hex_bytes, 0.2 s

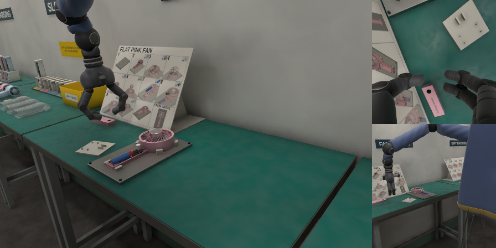R -302 319 948, 6 100 2, -89 6 -45, 40, tips 0 -32 159, 15 30 160, -15 31 160. Base. Camera 376, -3 36 93, 100 7 0

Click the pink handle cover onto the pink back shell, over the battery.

5C08148178307D0560BC6800800800800800800800800800800800800
